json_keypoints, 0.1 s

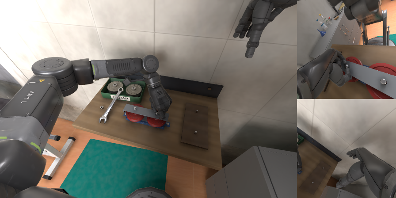R 473 -160 1264, 0 0 -100, 100 0 0, 96, tips 15 -12 123, 21 106 124, 4 106 125, -13 107 122, -28 104 102. L 425 51 939, 0 -1 -100, 73 69 0, 6, tips 18 -32 107, 18 -60 108, 6 -45 63, -10 -43 56, -22 -42 51. Base. Head 14 46. Camera 83 -2 1415, 66 18 -73, 24 -97 -2
{"right": {"points": [472.7, -159.9, 1383.7, 414.9, -159.8, 1263.6, 530.9, -159.8, 1263.8], "thumb": [14.9, -12.0, 123.1], "index": [21.1, 105.7, 124.2], "middle": [3.9, 106.3, 125.3], "ring": [-12.5, 106.7, 121.6], "little": [-28.2, 104.4, 102.2]}, "left": {"points": [425.1, 52.0, 1059.5, 434.6, 60.0, 939.4, 415.9, 42.2, 939.5], "thumb": [18.2, -31.7, 106.7], "index": [18.0, -60.0, 108.1], "middle": [6.0, -45.0, 62.6], "ring": [-9.9, -42.7, 56.1], "little": [-22.0, -42.0, 50.9]}, "base": [0.0, 0.0, 0.000], "head": [0.245, 0.802]}

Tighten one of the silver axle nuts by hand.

{"right": {"points": [472.3, -159.9, 1383.8, 414.5, -159.9, 1263.7, 530.5, -159.9, 1263.9]}, "left": {"points": [423.4, 51.8, 1059.0, 433.2, 60.6, 938.9, 413.3, 41.7, 939.0], "thumb": [18.2, -30.9, 106.7], "index": [18.0, -62.0, 108.1], "ring": [-9.9, -41.3, 56.1], "little": [-21.6, -42.0, 50.7]}, "base": [-0.1, 0.0, 0.000]}
